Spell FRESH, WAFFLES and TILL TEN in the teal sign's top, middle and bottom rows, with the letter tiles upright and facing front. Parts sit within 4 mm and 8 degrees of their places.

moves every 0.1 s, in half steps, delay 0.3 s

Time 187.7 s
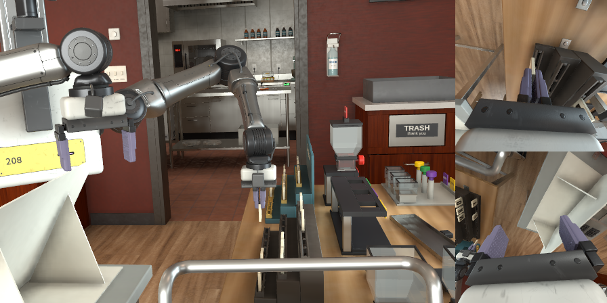C511 R444541439500600500412500452094e364511437 L516603567500600500599500489005e496503626

L517500617
L519500617
L519502615
L517506607
L514512593
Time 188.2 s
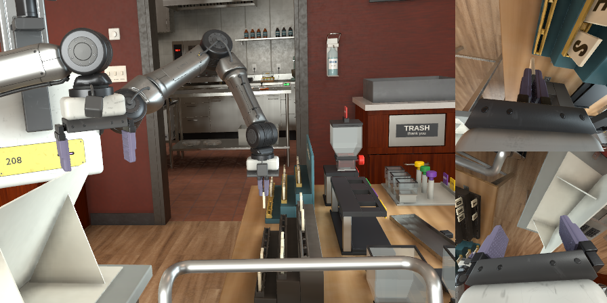C511 R444541439500600500412500452094e364511437 L520603597500600500599500489005e485492632

L514518571
L513522547
L511518523
L507512508
L504508502
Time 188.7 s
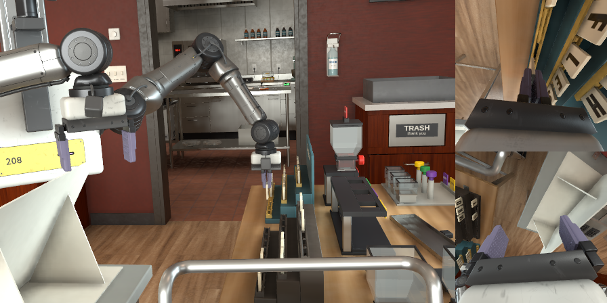C511 R444541439500600500412500452094e364511437 L525606624500600500599500489005e478496641

L502506500
hold
hold
hold
L502502500
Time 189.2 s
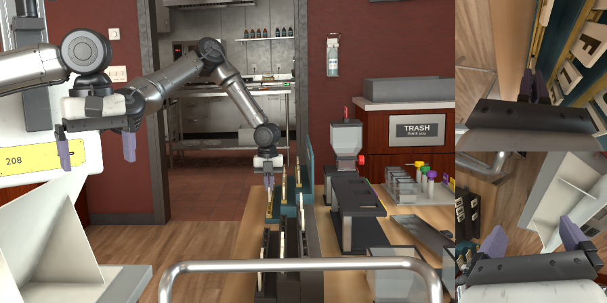C511 R444541439500600500412500452094e364511437 L526609626500600500599500489005e479498641

L502506500
L502510500
L502510500
L500512500
L500512500
L500512500
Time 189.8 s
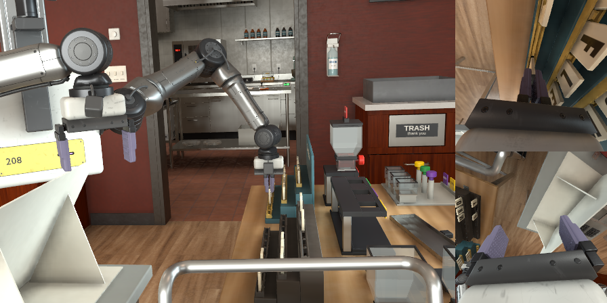C511 R444541439500600500412500452094e364511437 L527610626500600500599500489005e479498641

L500512500
L500510500
L500506500
hold
hold
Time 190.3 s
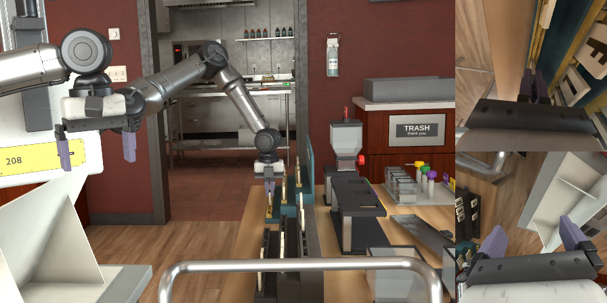C511 R444541439500600500412500452094e364511437 L526613626500600500599500489005e481500641

L500502500500500500513
hold
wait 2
L500500500
hold
L500496500
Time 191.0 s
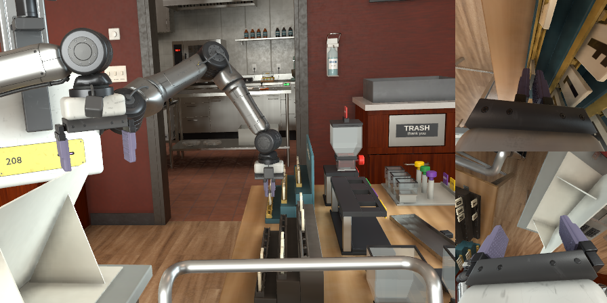C511 R444541439500600500412500452094e364511437 L526614626500600500599500489018e481501641

L500484500
L498472500
L496464500
L492466494
L491476477
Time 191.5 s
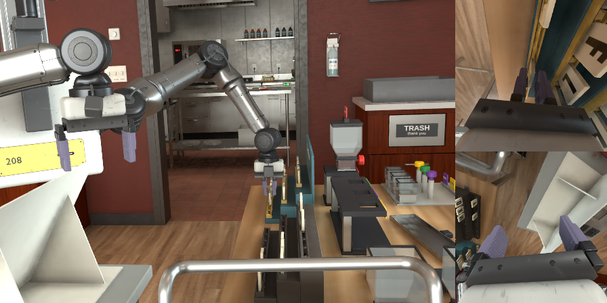C511 R444541439500600500412500452094e364511437 L526611626500600500599500489018e480499641

L492486459
L500486434
L507484412
L513482395
L513480387
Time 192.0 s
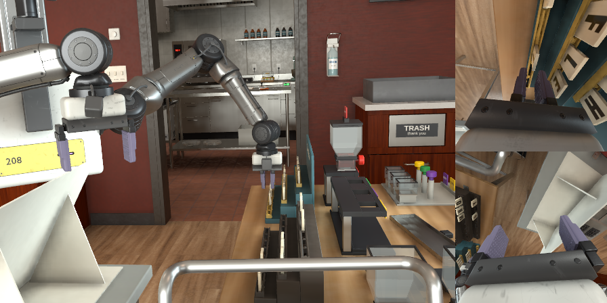C511 R444541439500600500412500452094e364511437 L525605621500600500599500489018e478495640

L511480384
L511480384
L513480385
L515478383
L513478383
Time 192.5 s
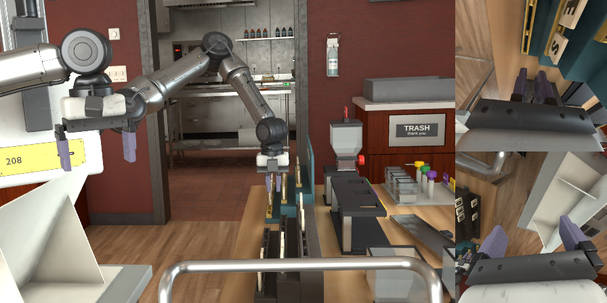C511 R444541439500600500412500452094e364511437 L528600593500600500599500489018e486494632

L513478383
L513480385
L513480383
L513480385
L513480383
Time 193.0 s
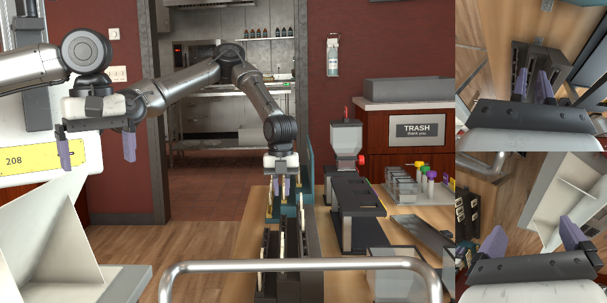C511 R444541439500600500412500452094e364511437 L532594560500600500599500489018e500507623

L513480385
L513482387
L513484395e524636405
L512490407e516598405
L512496429e511556421
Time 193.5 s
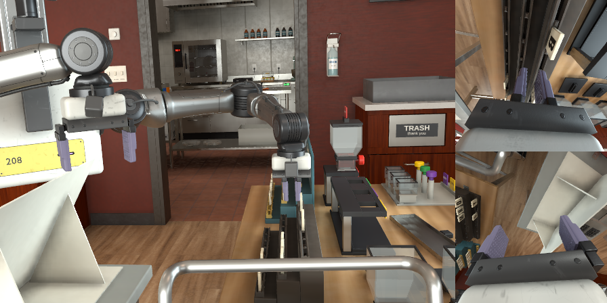C511 R444541439500600500412500452094e364511437 L536588530500600500599500490018e511540608

L511502453e505534446
L507504478
L504506492
L504504498
hold
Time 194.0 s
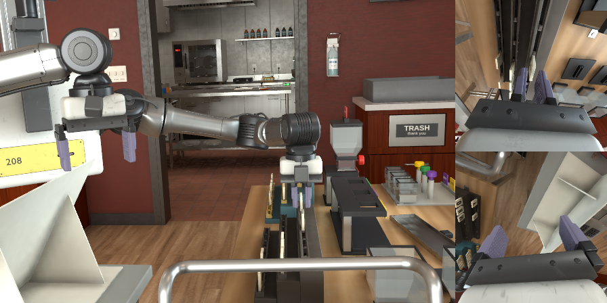C511 R444541439500600500412500452094e364511437 L538588514500600500599500490018e514555590

L502500498
hold
hold
L498516500
L498528500
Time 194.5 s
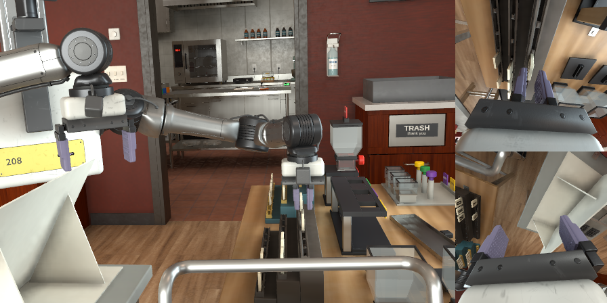C511 R444541439500600500412500452094e364511437 L539588513500600500599500490018e514556590

L498530500
L500520502
L500510500
hold
hold
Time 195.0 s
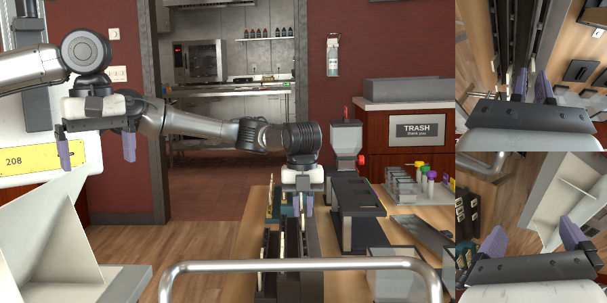C511 R444541439500600500412500452094e364511437 L538593513500600500599500489018e513557590

L500500500500500500482
hold
hold
hold
hold
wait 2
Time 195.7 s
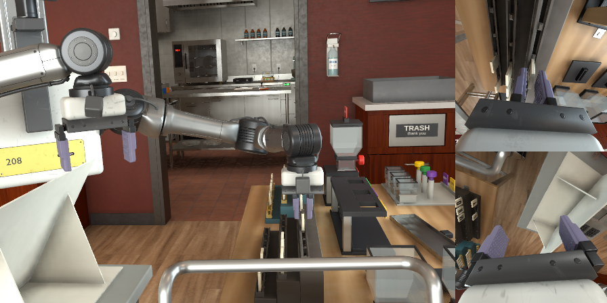C511 R444541439500600500412500452094e364511437 L539594513500600500599500490014e513557590

hold
L500498500
L500490500
L500476500
L496462502
L490456503
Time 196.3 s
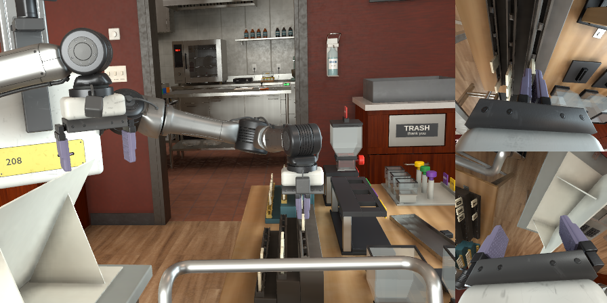C511 R444541439500600500412500452094e364511437 L539593513500600500599500490005e513557590

L477462515
L470474530
L470494558
L477512583
L484520603
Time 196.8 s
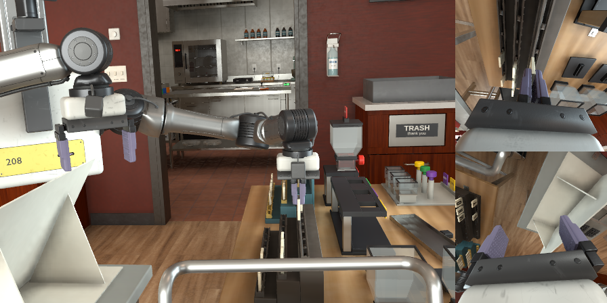C511 R444541438500600500412500452094e364511437 L535584516501600500599499490005e514553594

L489522612
L491522616
L491522616e449354555
L489522618e447390545
L489524618
